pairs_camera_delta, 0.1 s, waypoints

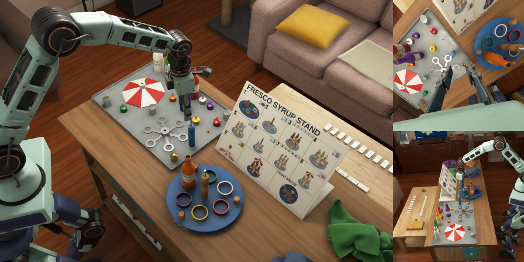R -39 -70 1318, 6 64 77, 32 72 -62, 39. Base. Camera 1184, -1 -65 -76

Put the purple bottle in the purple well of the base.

position x=-5 y=-54 z=+57 rotation rx=+1.0 ry=-5.5 rz=-9.0 | base forward=+0 left=+0 turn_left=+0.0
